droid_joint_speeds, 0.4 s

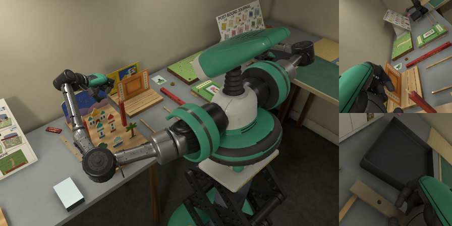R joints 28 96 -41 78 61 -62 90, 381 -737 11, 0 0 -100, 1 -100 0, 8, tips 18 30 107, 18 62 108, 6 44 64, -10 41 57, -22 41 52. L joints 83 77 -51 95 131 -82 -54, 477 290 261, 7 -26 -96, -23 94 -26, 17, tips 17 -24 107, 17 -69 108, 6 -43 74, -10 -41 66, -21 -39 60. Torso joints 195. Base. Camera -374 664 992, 56 -47 -68, -65 -76 0

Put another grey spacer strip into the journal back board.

[0.01, 0.29, -0.11, 0.29, 0.16, 0.16, -0.06, 1.00, 0.000, 0.000, 0.000, 0.000, 0.000, 0.000, 0.000, 0.000, 0.000, 0.000, 0.002, -0.003, 0.000, 0.000, 0.000, 0.00, 0.00, 0.00, 0.00, 0.00, 0.00, 0.00, 0.82, 0.000, 0.000, 0.000, 0.000, 0.000, 0.000, 0.000, 0.000, 0.000, 0.000, 0.000, 0.000, 0.000, 0.000, 0.000, 0.000, 0.000, 0.000, 0.000]
